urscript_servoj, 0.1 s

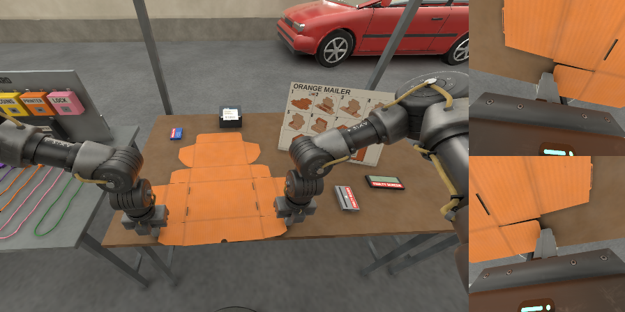R joints 97 27 -125 123 -60 -11 0, 411 -213 18, 0 -1 -100, 0 -100 1, 0. L joints 98 27 -126 122 -59 -10 -1, 415 215 18, 0 1 -100, 0 -100 -1, 0. Torso joints 693. Base. Camera 133 -8 612, 71 -7 -70, -9 -100 0
servoj([1.6967, 0.4722, -2.1820, 2.1382, -1.0444, -0.1868, 0.0083]) # right
rq_move(255) # right
servoj([1.7058, 0.4734, -2.1947, 2.1227, -1.0334, -0.1735, -0.0121]) # left
rq_move(255) # left
set_torso([0.693])
set_base([0.000, 0.000, 0.0000])

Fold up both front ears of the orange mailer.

servoj([1.7360, 0.4695, -2.1580, 2.1652, -1.0582, -0.1505, 0.0370]) # right
rq_move(252) # right
servoj([1.7424, 0.4692, -2.1711, 2.1480, -1.0453, -0.1382, 0.0169]) # left
set_base([0.000, 0.000, 0.0003])
